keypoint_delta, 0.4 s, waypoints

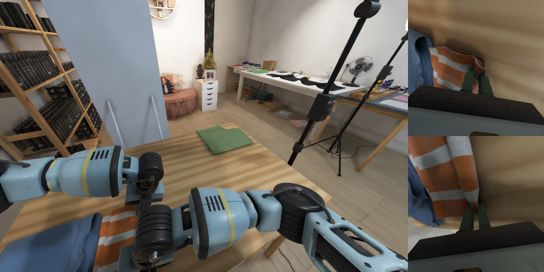R -164 497 91, -33 94 -11, 87 35 34, 11. L -226 497 252, -33 94 -12, 87 35 33, 12. Base. Head 0 34. Camera 799, 0 57 82, 100 0 0

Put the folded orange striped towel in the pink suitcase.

R502488501505502500495498496 L500490501495498496505502500 B500500500
